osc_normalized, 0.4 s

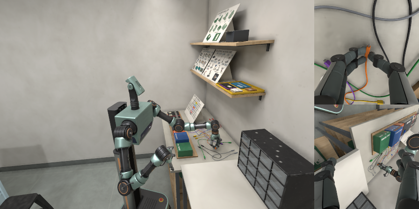R 363 -128 1031, 1 71 -70, -23 69 69, 126, tips 0 -75 146, 12 74 147, -12 74 147. L 649 333 851, 4 3 -100, -80 -59 -5, 1, tips 0 11 145, 12 -8 147, -12 -8 146. Base. Camera 637 -1033 1800, -34 87 -35, 94 33 -8

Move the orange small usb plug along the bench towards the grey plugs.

[0.000, 0.000, 0.000, 0.000, 0.000, 0.000, -1.00, 0.000, 0.000, 0.000, 0.000, 0.000, 0.000, 0.000, 0.000, 0.000, -0.001, 0.010, 0.000, 0.000, 0.000, 0.000, 1.00, 0.000, 0.000, 0.000, 0.000, 0.000, 0.000, 0.000, 0.000, 0.000, 0.000, 0.000, 0.000]
